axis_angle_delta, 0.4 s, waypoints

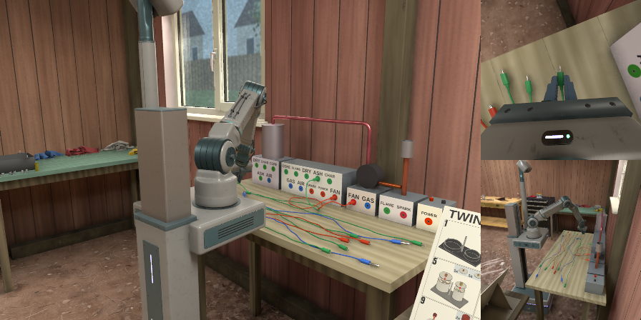R 581 401 42, 21 46 -87, 92 -40 1, 12. Base. Camera -765 -890 522, 71 67 -19, 68 -73 -2

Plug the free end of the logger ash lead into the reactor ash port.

position: 0.8 -0.6 0.6; rotation: 0.01 -0.01 -1.00 17.1; gripper: 0.8
base: 0.0 0.0 0.0
